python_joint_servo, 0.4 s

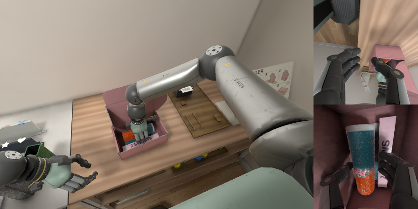R joints 89 18 -117 94 -60 -11 -19, 532 -71 907, 15 2 -99, -99 -6 -15, 64, tips 0 -41 145, 23 40 146, 0 41 146, -23 41 147. L joints 86 71 -101 137 -52 -1 -22, 364 154 1028, 5 -50 -86, 100 10 0, 26, tips 0 23 145, 23 -21 147, 0 -21 146, -23 -21 147. Torso joints 848. Base. Head -20 48. Camera 128 -25 1573, 63 -23 -75, -34 -94 0
right.servo_j([1.554, 0.318, -2.034, 1.637, -1.047, -0.186, -0.331])
right.gripper.move(0.064)
right.move_thumb(0.000, -0.041, 0.145)
right.move_index(0.023, 0.040, 0.146)
right.move_middle(0.000, 0.041, 0.146)
right.move_ring(-0.023, 0.041, 0.147)
left.servo_j([1.497, 1.236, -1.758, 2.397, -0.911, -0.021, -0.382])
left.gripper.move(0.026)
left.move_thumb(0.000, 0.023, 0.145)
left.move_index(0.023, -0.021, 0.147)
left.move_middle(0.000, -0.021, 0.146)
left.move_ring(-0.023, -0.021, 0.147)
torso.move(0.848)
base.move(0.000, 0.000, 0.000)
head.move(-0.348, 0.839)

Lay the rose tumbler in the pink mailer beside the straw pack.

right.servo_j([1.685, 0.397, -1.973, 1.806, -1.137, -0.116, -0.238])
right.gripper.move(0.071)
right.move_thumb(0.000, -0.047, 0.145)
right.move_index(0.023, 0.045, 0.146)
right.move_middle(0.000, 0.045, 0.146)
right.move_ring(-0.023, 0.046, 0.146)
left.servo_j([1.498, 1.237, -1.757, 2.402, -0.912, -0.022, -0.379])
